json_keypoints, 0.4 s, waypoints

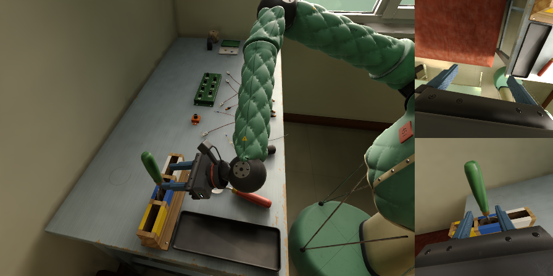R 777 277 195, 94 7 -34, 7 -100 -1, 50. L 568 595 295, 0 0 -100, 0 -100 0, 110. Camera 574 538 686, 22 -63 -74, -96 -28 -5
{"right": {"points": [664.6, 268.7, 235.4, 774.8, 312.4, 195.5, 779.8, 242.5, 194.6]}, "left": {"points": [568.4, 595.6, 414.8, 568.3, 530.5, 294.9, 568.2, 660.5, 294.7]}}

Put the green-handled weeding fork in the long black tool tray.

{"right": {"points": [703.9, 271.9, 219.8, 814.1, 315.5, 180.0, 819.2, 245.7, 179.3]}, "left": {"points": [568.4, 595.5, 414.5, 568.3, 530.4, 294.5, 568.2, 660.4, 294.5]}}
